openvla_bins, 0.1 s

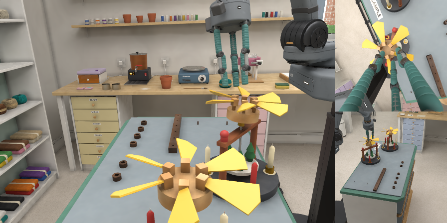R 174 -80 646, 8 100 0, -98 8 -19, 40. Base. Camera 1256, -4 -94 -33

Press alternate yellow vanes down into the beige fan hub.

131 130 123 144 124 130 79 128 128 128
